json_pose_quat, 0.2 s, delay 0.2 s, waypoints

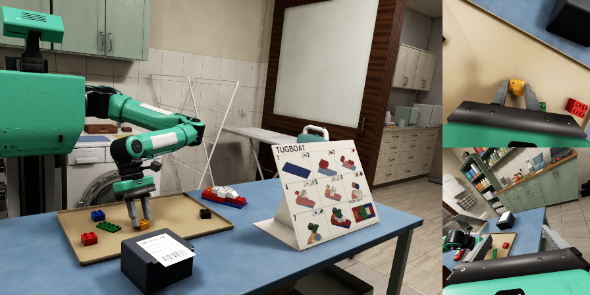R 569 -210 227, 83 48 -27, 39 -86 -33, 110. L 637 180 27, 35 10 -93, 28 -96 0, 34. Base. Camera 1438 -189 431, -77 61 -20, 61 79 8
{"right": {"position": [0.569, -0.210, 0.227], "rotation": [0.257, -0.793, -0.070, -0.548], "gripper": 0.110}, "left": {"position": [0.637, 0.180, 0.027], "rotation": [0.025, -0.973, -0.138, -0.182], "gripper": 0.034}, "base": [0.000, 0.000, 0.000]}

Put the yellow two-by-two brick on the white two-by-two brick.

{"right": {"position": [0.569, -0.209, 0.227], "rotation": [0.256, -0.793, -0.070, -0.549]}, "left": {"position": [0.637, 0.180, 0.030], "rotation": [0.026, -0.973, -0.140, -0.180], "gripper": 0.000}, "base": [0.001, 0.000, -0.001]}
